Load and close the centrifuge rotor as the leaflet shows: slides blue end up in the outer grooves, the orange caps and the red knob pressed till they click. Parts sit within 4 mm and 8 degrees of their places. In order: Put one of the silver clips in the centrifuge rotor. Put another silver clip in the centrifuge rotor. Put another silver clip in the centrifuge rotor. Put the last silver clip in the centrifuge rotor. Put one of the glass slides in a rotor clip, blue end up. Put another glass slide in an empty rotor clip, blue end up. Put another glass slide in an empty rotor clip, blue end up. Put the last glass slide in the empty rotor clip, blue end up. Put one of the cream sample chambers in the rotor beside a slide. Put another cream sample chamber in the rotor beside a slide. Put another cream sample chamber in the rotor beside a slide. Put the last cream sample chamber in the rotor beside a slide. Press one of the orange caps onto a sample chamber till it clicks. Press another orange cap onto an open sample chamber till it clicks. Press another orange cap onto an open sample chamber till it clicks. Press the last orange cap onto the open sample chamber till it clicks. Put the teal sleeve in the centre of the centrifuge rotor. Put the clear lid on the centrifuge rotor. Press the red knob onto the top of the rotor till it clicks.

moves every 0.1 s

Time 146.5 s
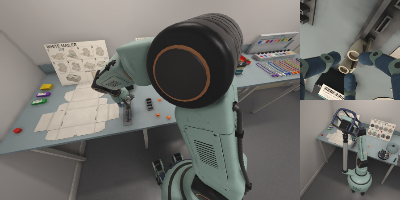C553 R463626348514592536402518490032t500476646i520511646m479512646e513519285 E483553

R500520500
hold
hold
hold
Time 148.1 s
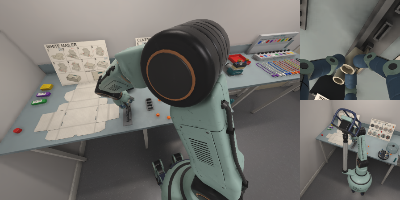C553 R463630347514592536402518490017t500483646i513507645m485510645e512520286 E483553

R510467501500502500500i492497496
R523459502499504500500t500509496
R539462504499507500500i491496496m511490494
R552471506500510500500m511490493
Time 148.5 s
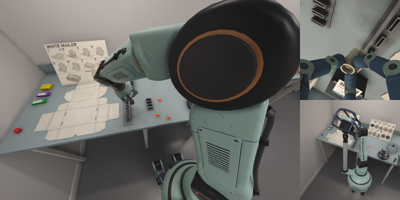C553 R472614348515593535402518496017t500483646i512507645m484510646e523513281 E483553

R559479506500512500500
R561484506499512500500t500511495i490495495m514490492
R561488507499512500500t500513494i488494494m515489491
R563490507499513500500t500513493i488494493m516488490
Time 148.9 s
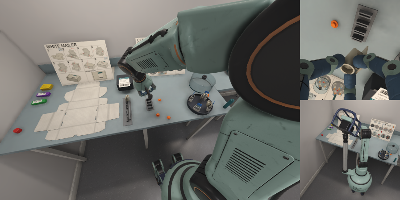C553 R499607351520593531402517513016t500483646i512506645m484509646e536508274 E483553

R563492507500512500500
R564494507500512499500
R563496507499512499500
R563497507499513499500
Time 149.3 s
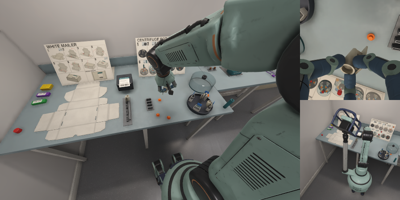C553 R526604354524593526406516530016t500484645i511506645m484509646e543505268 E483553

R564498507500513500500
R564499507500512500500
R564501508500512499500
R564504508500512499500m516487490
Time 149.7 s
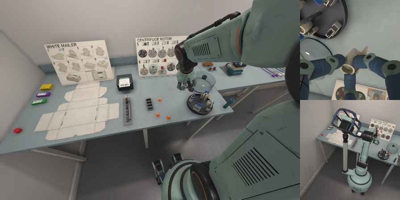C553 R554604357528594520413516547016t500484645i511506645m484509646e545505267 E483553

R558506507500511499500
R550508506500510499500
R537510505500507499500
R523512503500504500500
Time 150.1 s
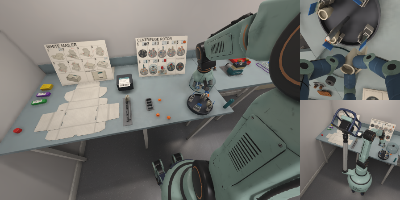C553 R575607359530594516421516559016t500484645i511506645m484509646e546507273 E483553

R511508501500502500500t499511495i490496495m514488491
Rt499508496i495498497m510490493
R500501500
Rt499509496m512490493
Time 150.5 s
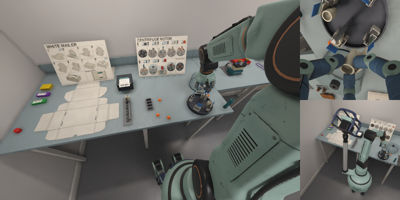C553 R578609359530594515422516560017t500483646i511507645m483508645e547507275 E483553

Rt499509496
R499501500499499500500
R499504500498497501500
R499511500
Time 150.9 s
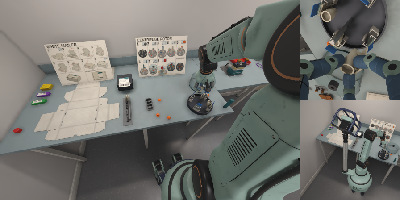C553 R578609359530594515421516559017t500483646i512507644m483508645e547507276 E483553

R500519500
R499520501t499509496i496497498
R498517501
R498510501
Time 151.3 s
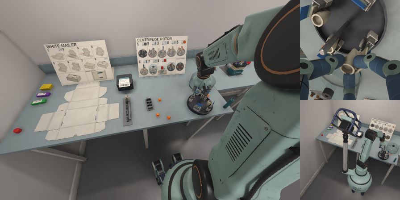C553 R577617359529595514420516558017t500483646i512507645m483508645e548509280 E483553

hold
hold
hold
R500501500
R500503500
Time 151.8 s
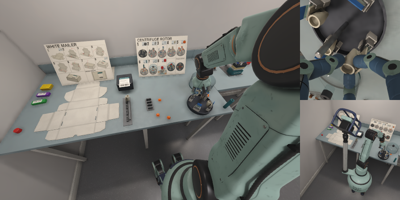C553 R577618359529595514420516558017t500483646i512507645m483508645e548509280 E483553

R500505500
R500505500
R500505499t499510495i496498498m513490492
R500506499
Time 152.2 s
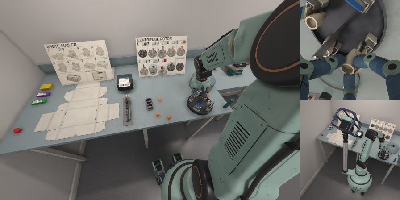C553 R577621359529595514420516558017t500483646i512507645m483508645e548509281 E483553

R500506500
R500506501
R500506500
R500506500
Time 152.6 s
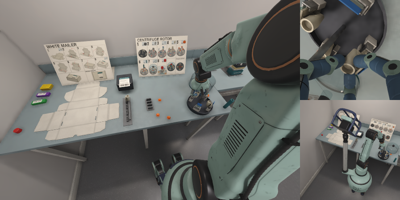C553 R577623359529595514420516558017t500483645i512507645m484509645e548510283 E483553

R500505500
R500505500
R500506500
R500506500
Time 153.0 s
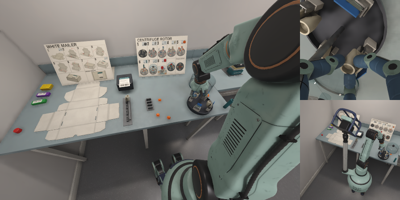C553 R577626359529595515420516558017t500483645i512507645m484509645e548510284 E483553

R500506500
R500506500
R500506500
R500506500
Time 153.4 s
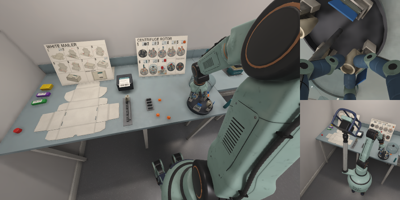C553 R577628359529595514420516558017t500483645i512507645m484509645e548511286 E483553

R500506500
hold
Rt499510495m512489492
R500501500t499512494i494497497m514488491
Rt499513494i492495496m516487490
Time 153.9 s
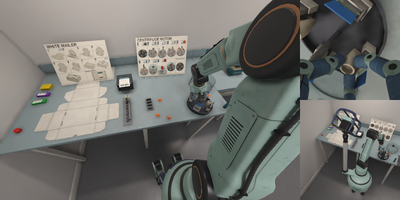C553 R577630359529595515420516558016t500483645i512506644m484508645e548512287 E483553

Rt499513494m516488491
Rt500506497i496498498m507494496
R500500501t500499500i501501500m499500500
R499500502t500497500i503502500m498501500
R499500503t500496500i504503500m497502500
Rt500497500i504502500m497502500
